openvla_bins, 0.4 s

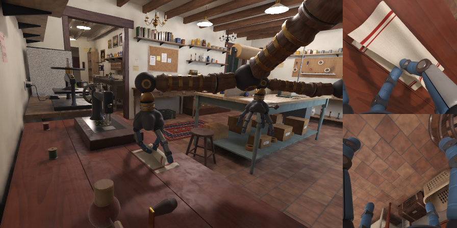R 519 90 1117, -5 97 22, -81 9 -58, 195, tips 0 -110 179, 109 0 179, 0 109 179, -109 0 179. L -87 152 755, 4 96 28, 80 -20 56, 0, tips 0 12 180, 139 0 161, 0 -6 175, -139 0 161. Camera 362, 5 -97 -22

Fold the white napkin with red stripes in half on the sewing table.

128 128 128 128 128 128 255 128 128 128 128 128 128 128 128 128 128 128 128 123 138 126 135 131 118 0 128 128 128 128 128 128 128 128 128 128 128 128
